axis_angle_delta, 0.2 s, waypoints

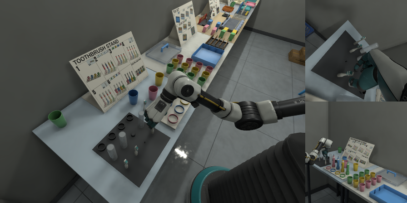R 631 -213 93, 17 -11 -98, 52 85 -1, 14, tips 15 26 124, 15 68 125, 6 43 75, -10 40 66, -21 39 59. Base. Camera 659 130 643, -2 -65 -76, -100 -6 8

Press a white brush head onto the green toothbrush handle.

position: 0.0 0.0 -1.6; rotation: 0.66 -0.36 0.65 0.7; gripper: 1.5; thumb: 0.0 0.0 0.0; index: 0.0 0.0 0.0; middle: 0.0 0.0 0.0; ring: 0.0 0.0 0.0; little: 0.0 0.0 0.0
base: 0.0 0.0 0.0
